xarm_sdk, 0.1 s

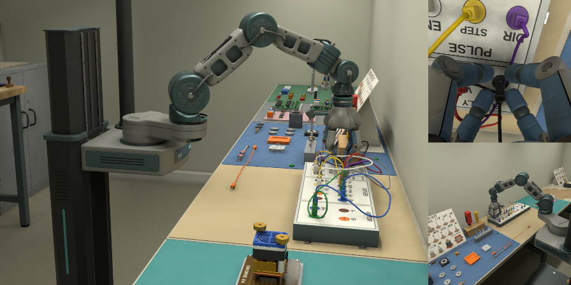R 654 102 77, 3 0 -100, 60 80 2, 26, tips 0 -22 157, 21 0 157, 0 22 157, -23 0 157. Base. Camera 617 -1551 525, -21 95 -24, 98 22 1
arm.set_servo_cartesian([654.2, 102.1, 77.2, 179.1, 1.5, 143.5])
arm.set_gripper_position(136)
arm.move_thumb(0.0, -22.2, 157.0)
arm.move_index(21.1, 0.0, 157.0)
arm.move_middle(0.0, 22.5, 157.0)
arm.move_ring(-22.9, 0.0, 156.9)
base.move(0.0, 0.0, 0.0)

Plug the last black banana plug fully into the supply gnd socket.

arm.set_servo_cartesian([663.0, 103.1, 88.1, 179.5, 0.5, 143.5])
arm.set_gripper_position(160)
arm.move_thumb(0.0, -23.7, 157.3)
arm.move_index(24.1, 0.0, 157.7)
arm.move_middle(0.0, 24.5, 158.0)
arm.move_ring(-25.4, 0.0, 157.3)
base.move(0.1, 0.0, 0.0)
